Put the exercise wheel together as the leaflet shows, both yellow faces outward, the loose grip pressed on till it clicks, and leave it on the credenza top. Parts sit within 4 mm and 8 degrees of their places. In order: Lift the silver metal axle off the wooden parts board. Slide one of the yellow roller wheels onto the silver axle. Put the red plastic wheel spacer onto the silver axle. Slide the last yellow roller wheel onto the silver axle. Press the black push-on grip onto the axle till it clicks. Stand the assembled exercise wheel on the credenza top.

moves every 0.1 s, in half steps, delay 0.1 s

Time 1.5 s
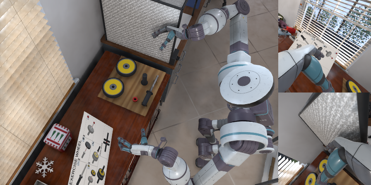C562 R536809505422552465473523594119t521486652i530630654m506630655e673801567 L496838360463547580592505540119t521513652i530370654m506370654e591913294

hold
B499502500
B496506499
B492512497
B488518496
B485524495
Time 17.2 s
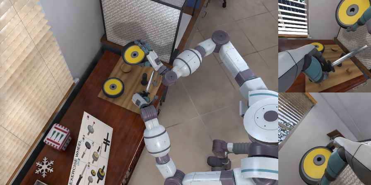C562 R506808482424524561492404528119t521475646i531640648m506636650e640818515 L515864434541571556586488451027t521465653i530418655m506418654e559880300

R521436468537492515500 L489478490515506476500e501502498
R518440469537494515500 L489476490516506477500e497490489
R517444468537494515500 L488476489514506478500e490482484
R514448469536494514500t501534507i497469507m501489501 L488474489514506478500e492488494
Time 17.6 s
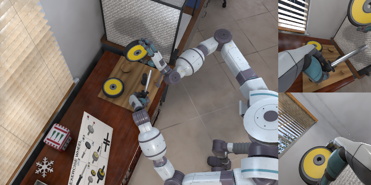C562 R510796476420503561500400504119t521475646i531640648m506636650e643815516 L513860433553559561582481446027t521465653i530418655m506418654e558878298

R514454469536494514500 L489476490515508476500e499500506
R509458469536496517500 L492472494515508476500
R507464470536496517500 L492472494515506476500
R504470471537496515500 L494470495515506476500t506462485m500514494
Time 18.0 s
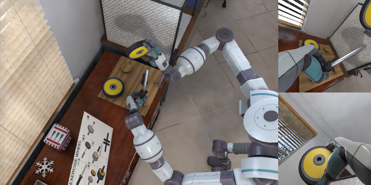C562 R513784468420476555512404476119t522475646i530640648m505635650e644815516 L512853431567541563574472439027t521465653i530418655m506418654e558878300

R503474472537498515500 L494470495513508475500
R500480470537498515500 L497466496512508477500
R497488471536498514500e491492495 L497466496512506477500
R492496471536500514500t499533507i498468508m501489502 L500462500512508477500
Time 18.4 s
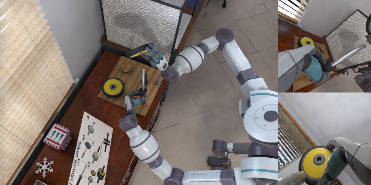C562 R513780462422457546521413454119t522475646i530641648m505636650e644814516 L511846430574525562567467433027t522465653i529418655m505418654e559878304

R490502472537500515500 L502454501512508477500
R486512475536500512500 L507448504510506480500
R486510479532502512500 L509442505507504486500
R489508483524502510500 L512452504504502493500
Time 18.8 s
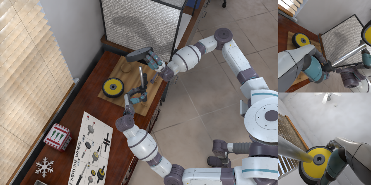C562 R511780456428438532529432432119t522475646i530640648m505635650e641814515 L512834430580508559558463427027t522465653i529418655m505418654e558876309

R493506487515500506500 L508466502
R497502494508500502500 L504484500501500498500
Rt499532507i498467508m502489502
hold
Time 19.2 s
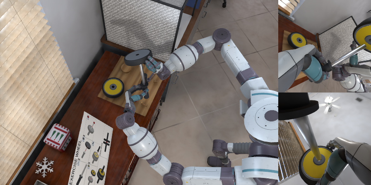C562 R510781454430434527530439427119t522475646i530640648m505635650e640814515 L513830430580506559557462427027t522465653i529418655m505418654e558875310

L500498500
Lt504462486i500527490
hold
hold
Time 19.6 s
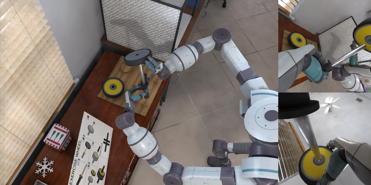C562 R510781454430434527530439427119t522475646i531640648m506635650e640814515 L513830431580506559557462427027t522466653i530418655m505418654e558875310

hold
R504508500498500499500
R508518502t499531507
R509524500497500501500
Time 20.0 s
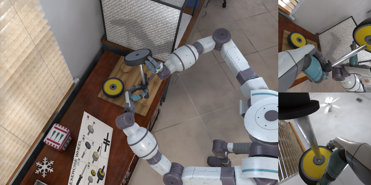C562 R511783454430435528530438428119t522475646i531640648m506635650e640815515 L513830430580506559557462427027t522466653i530418655m505418654e558875310

R507524499497498501500
R505520496
R505514496
R506504492
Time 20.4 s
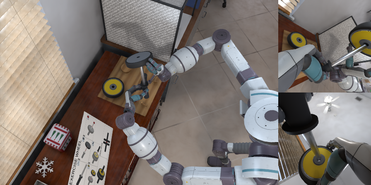C562 R512787453429435528530437429119t522475646i531640648m506635650e640817515 L513830431580506559557462427027t522466653i530418655m505418654e558875310

R507500490
R507498490
R506500492
R503504495
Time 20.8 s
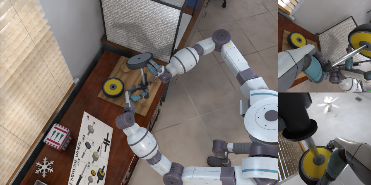C562 R513787452430435528530437429119t522475646i531640648m506635650e641817515 L513830431580506559557462427027t521466653i530419655m505418654e558875310

R501506498
hold
R500500500
hold
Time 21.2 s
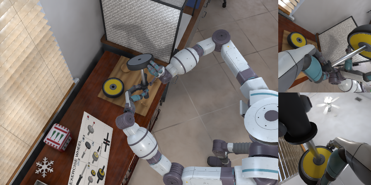C562 R514788451430435528530437429119t522475646i531640648m506635650e641817515 L513830431580506559557462427027t521466653i530419655m505418654e558875310

Rt499530507i497466508
R500500500
R500502500504502505500
R500504500510502507500
R497504501518502514500e488494496
R497506501523502516500
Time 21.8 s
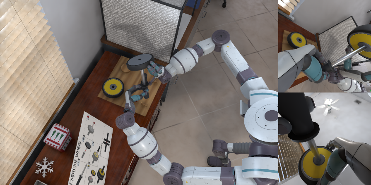C562 R514789451432431525532441425119t522474645i530640648m506634650e639817515 L513830431580506559557462427027t521466653i530419655m505418654e558875310

R498512499523502516500
R501518498518502514500
R506536489512502508500
R508552480504502505500e489516494
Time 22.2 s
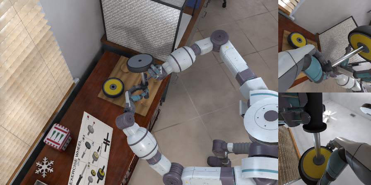C562 R514792450440421515536457418119t522474646i530640648m506634650e637818514 L513830431580506559557462427027t522466653i530419655m505418654e557875310

R511562474e488520494
R509564473e483516493
R509568473t500529507
R508564475502500501500 L500498500502500501500
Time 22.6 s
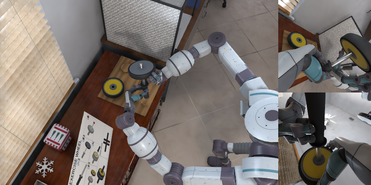C562 R516805445441421515536458417119t522474646i530640648m506634650e634822512 L513830431580506559557462427027t522466653i530419655m505418654e557875310

R510560476
R512560477
R510548480
R505536487e488512492
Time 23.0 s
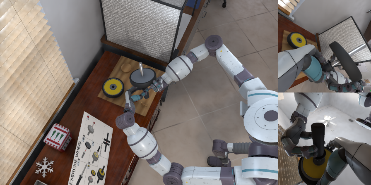C562 R519819440441420514537459417119t522474646i530640648m506634650e631828511 L513830431580506559557462427027t522466653i530419655m505418654e557875310

R502522492e490506493
R503512495e493500496
R502508496
hold
